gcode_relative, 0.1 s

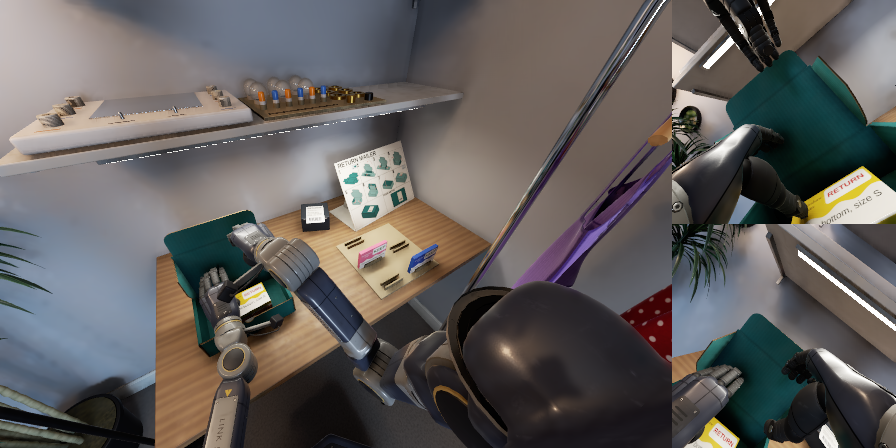R 540 -48 239, 49 12 -86, 84 21 50, 68, tips 15 5 124, 21 89 125, 4 88 125, -12 89 122, -27 90 109. L 586 30 97, 80 1 -59, -59 -1 -80, 91, tips 16 2 126, 21 -104 125, 4 -105 125, -13 -104 121, -28 -102 104. Base. Camera 100 -44 652, 66 -40 -64, -52 -86 0

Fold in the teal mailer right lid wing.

T1 G91 G1 X3.0 Y3.8 Z20.9 A-0.3 B0.8 C0.3 S67.9
T2 G91 G1 X0.0 Y0.0 Z0.0 A0.0 B0.0 C0.0 S96.0
